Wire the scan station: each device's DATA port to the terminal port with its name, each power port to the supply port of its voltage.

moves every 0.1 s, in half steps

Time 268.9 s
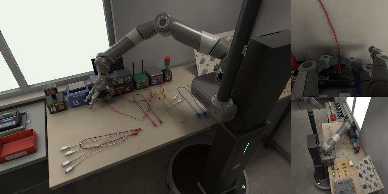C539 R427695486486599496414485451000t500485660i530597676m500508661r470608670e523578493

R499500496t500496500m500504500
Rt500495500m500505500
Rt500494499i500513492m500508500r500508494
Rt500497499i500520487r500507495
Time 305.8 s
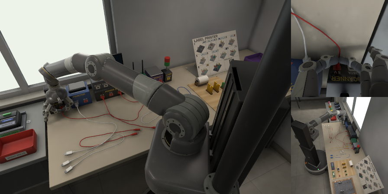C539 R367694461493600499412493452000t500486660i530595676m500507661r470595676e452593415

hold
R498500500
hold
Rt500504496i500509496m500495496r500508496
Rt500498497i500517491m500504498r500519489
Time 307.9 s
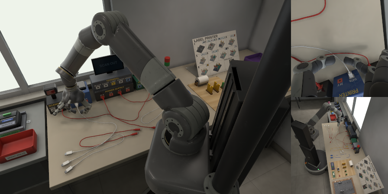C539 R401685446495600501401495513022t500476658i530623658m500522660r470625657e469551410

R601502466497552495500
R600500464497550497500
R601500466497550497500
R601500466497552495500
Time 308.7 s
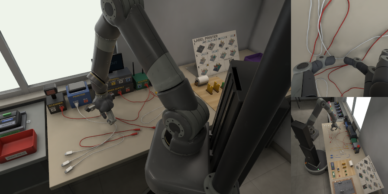C539 R443686432499600500438499578022t500476658i530623658m500522660r470625657e482532398

R502500500
hold
hold
hold
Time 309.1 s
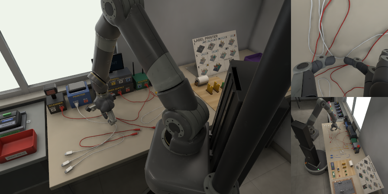C539 R444686432500600499439501579022t500476658i530623658m500522660r470625657e482532398

hold
R500500498
hold
hold
hold
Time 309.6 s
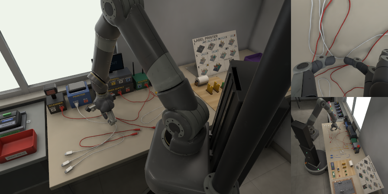C539 R443686431500600499439501579022t500476658i530623658m500522660r470625657e482532398

B496500495
B487500480
R504498501 B476501461
B467502448
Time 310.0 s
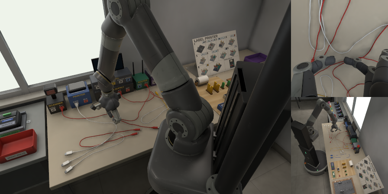C539 R453686436501600499444501583022t500476658i530623658m500522660r470625657e490532400

R505498503 B465502446
B469501453
B477501466
B489500482
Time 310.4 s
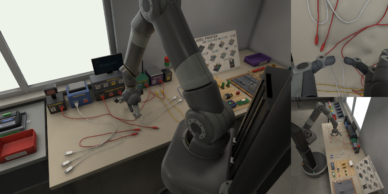C539 R480686444500600499456501590022t500476658i530623658m500522660r470625657e510532403

R496500499
hold
hold
hold
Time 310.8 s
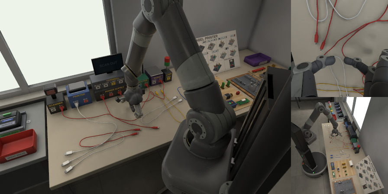C539 R480686444500600499457501590022t500476658i530623658m500522660r470625657e511532403

hold
hold
R505474497502506500500
R518452488504512501500
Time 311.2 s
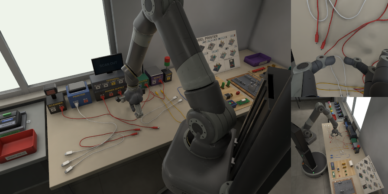C539 R481684444500600500458501591022t500476658i530623658m500522660r470625657e512531401

R547470464509526502500
R574504446513542503500
R586520437513548503500
R582524440513544503500
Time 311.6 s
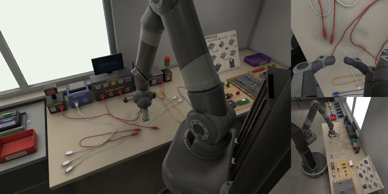C539 R495682434499600508485492599022t500476658i530623658m500522660r470625657e516523391

R556534460511532502500
R528540481506520499500
R509528494501510498500
hold
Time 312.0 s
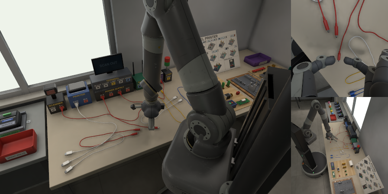C539 R503689428501599514503486599022t500476658i530623658m500522660r470625657e511525391

hold
hold
R497524505500502500500t500502500
R496546509500504500500t500504500i500500499m500497499r500498502
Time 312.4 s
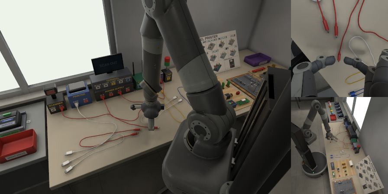C539 R503690428501599514504486599022t500476658i530623658m500522660r470625657e510527393

R496548509500504500500i500501498m500497500r500501500
R497536507t500501500m500498499r500500501
R501528504t500502499i500502499m500496498r500496503
R500522502t500499500i500505495m500499500r500499500
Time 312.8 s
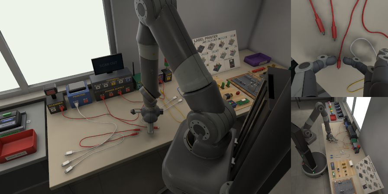C539 R503699430501599514506486599016t500479657i530620661m500519659r470623658e505534401

R499514502t500501499i500503497m500497499r500499501
Rt500500501i500504497m500500502r500503497
Rt500501500i500501500m500498500r500501500
Rt500503499i500493506m500496498r500494505
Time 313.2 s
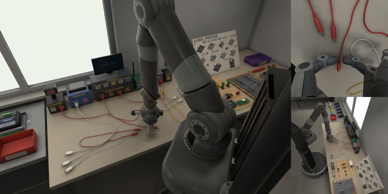C539 R503701430501599514506486599014t500480657i530625657m500517660r470624658e505536403

Rt500505498i500493506m500493496r500492506
Rt500505498i500490508m500493497r500492506
Rt500504499i500494505r500492506
Rt500500502i500510491m500501504r500508493
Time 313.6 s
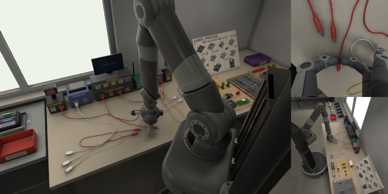C539 R503701430501599514506486599002t500485656i530612668m500510656r470615664e505536403

Rt500502502i500513489m500500504
Rt500503502m500499503r500510492
Rt500504501m500496501
Rt500505500m500496500
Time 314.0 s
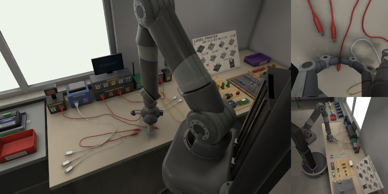C539 R503701430501599514506486599000t500487658i530624658m500510660r470625657e505536403

Rt500500499m500499500
Rt500503498i500498502m500495497r500497503
Rt500503498i500493506m500494496r500493506
Rr500493506
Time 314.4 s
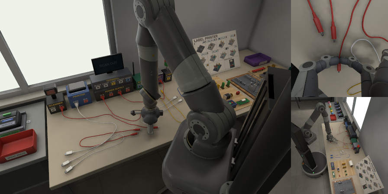C539 R503701430501599514506486599000t500488658i530622659m500509660r470623659e505536403

Ri500492506m500494497r500492506
R500494500t500504498i500492506r500492506
R499470502500496500500i500492506m500493496r500492506
R493450506500486500500t500505498i500492505m500492496r500492505
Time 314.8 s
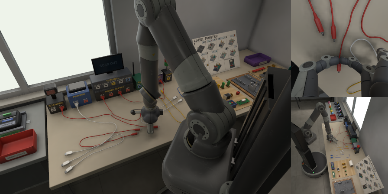C539 R502698430501599514504486599000t500488658i530613667m500509660r470613666e506533400

R472454521500464500500t500505497i500492505m500491495r500492505
R449472539500442502500i500492505r500492505
R434484552500432502500i500492505r500492505
R431490557502428501500i500493504r500492504
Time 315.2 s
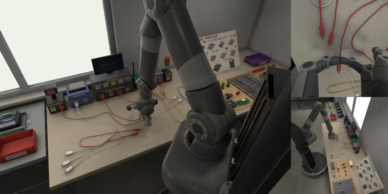C539 R492691438494599514466485593000t500488658i530603673m500508660r470603672e513529400

R429492556503428503500
R429492556501428504500
R431490557501430504500i500498501r500496502
R431490557501430504500
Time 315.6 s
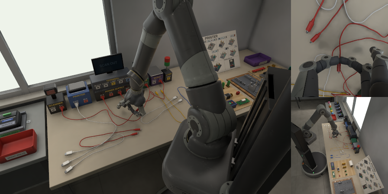C539 R477689450486599509422484561000t500488658i530599675m500508660r470597675e521534411

R429490556501428504500
R429492558501428504500
R429492558501428504500
R429494556501430504500
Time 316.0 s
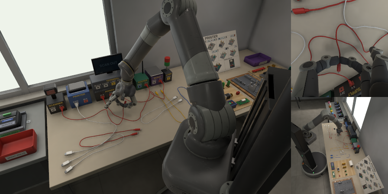C539 R461687463482598500402482510000t500488658i530598675m500508660r470595677e527545425

R435500556503436503500
R445508554503442503500
R459516546501460504500
R472522539500480502500
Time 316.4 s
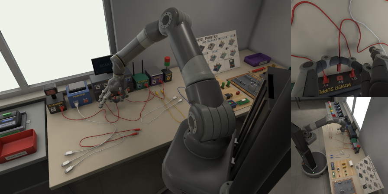C539 R449689474481598493407480469000t500488658i530598675m500508660r470595677e526561435

R478526538500488502500
R480528538502488501500
R484530537502488501500
R485528534500490502500
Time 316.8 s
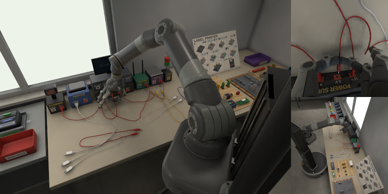C539 R444695483482598491411480460000t500488658i530598675m500508660r470595677e522572440

R490518521
hold
R500498500502500500500
hold
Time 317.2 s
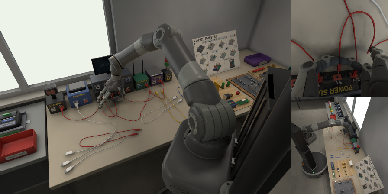C539 R443697486481598491412479458000t500488658i530598675m500508660r470595677e521576441

hold
hold
R500496502
R499494506
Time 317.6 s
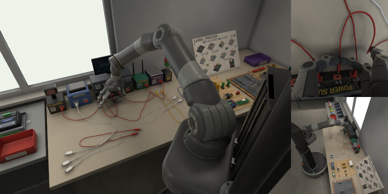C539 R443697486482598491412479458000t500488658i530598675m500508660r470595677e521576441

R500494508
R500496508
R500496508
R499496506
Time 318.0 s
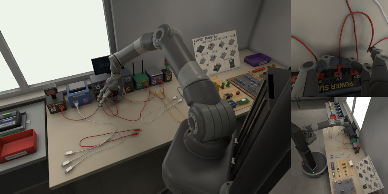C539 R443696488481598491412479458000t500488658i530598675m500508660r470595677e521576441

R497500507
R496504507
R495508505
R497506505
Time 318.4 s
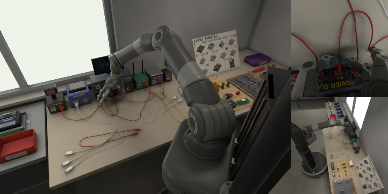C539 R442697489482598491412479458000t500488658i530598675m500508660r470595677e520578441

R499500506
R497494505
R497492505500502500500
R495490505
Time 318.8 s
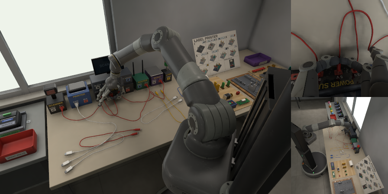C539 R442696490482598491411479458000t500488658i530598675m500508660r470595677e519578441

R496488507
R494490512502502501500
R493492516
R494494518
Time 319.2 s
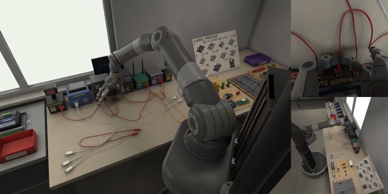C539 R441695490481598491411479459000t500487658i530598675m500509660r470595677e519578441

R494496518
R494496518
R494496520
R495494522
